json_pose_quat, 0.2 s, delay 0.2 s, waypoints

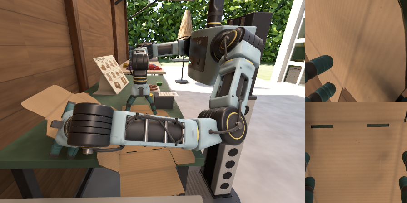R 389 81 842, 0 1 -100, -100 -6 -1, 112, tips 19 -64 132, 19 64 132, -19 66 132, -19 -64 132. L 604 318 899, 55 -71 -44, 20 62 -76, 48, tips 19 32 116, 19 -32 116, -19 -32 116, -19 32 116. Base. Camera 408 702 1122, -11 -93 -35, -99 11 1
{"right": {"position": [0.389, 0.081, 0.842], "rotation": [0.004, -0.727, 0.687, 0.000], "gripper": 0.112, "thumb": [0.019, -0.064, 0.132], "index": [0.019, 0.064, 0.132], "middle": [-0.019, 0.066, 0.132], "ring": [-0.019, -0.064, 0.132]}, "left": {"position": [0.604, 0.318, 0.899], "rotation": [0.305, -0.039, 0.847, -0.434], "gripper": 0.048, "thumb": [0.019, 0.032, 0.116], "index": [0.019, -0.032, 0.116], "middle": [-0.019, -0.032, 0.116], "ring": [-0.019, 0.032, 0.116]}, "base": [0.000, 0.000, 0.000]}

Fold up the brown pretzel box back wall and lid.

{"right": {"position": [0.405, -0.042, 0.852], "rotation": [-0.002, -0.726, 0.687, 0.000], "thumb": [0.019, -0.066, 0.131], "index": [0.019, 0.066, 0.131], "ring": [-0.019, -0.066, 0.131]}, "left": {"position": [0.601, 0.378, 0.899], "rotation": [0.200, -0.244, 0.842, -0.437], "gripper": 0.047, "thumb": [0.019, 0.031, 0.115], "index": [0.019, -0.032, 0.115], "middle": [-0.019, -0.032, 0.115], "ring": [-0.019, 0.032, 0.115]}, "base": [0.001, 0.000, 0.001]}
